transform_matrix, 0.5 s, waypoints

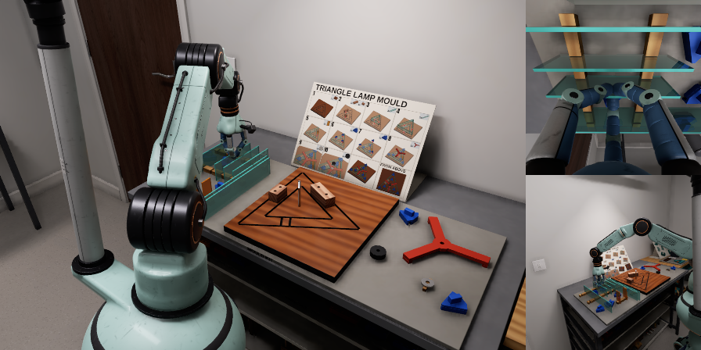R 524 328 76, 1 1 -100, -87 50 0, 2, tips 0 -9 146, 7 3 146, -10 5 147. Base. Camera -403 -551 756, 66 54 -52, 61 -79 -5
matrix: -0.502 -0.865 0.005 0.524 -0.865 0.502 0.006 0.328 -0.008 -0.002 -1.000 0.076; gripper: 0.002; thumb: 0.000 -0.009 0.146; index: 0.007 0.003 0.146; middle: -0.010 0.005 0.147
base: 0.000 0.000 0.000

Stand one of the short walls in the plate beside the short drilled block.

matrix: -0.502 -0.865 0.005 0.523 -0.865 0.502 0.006 0.323 -0.008 -0.002 -1.000 0.114; gripper: 0.000; thumb: 0.000 -0.003 0.143; index: -0.001 -0.001 0.141; middle: 0.001 0.000 0.141
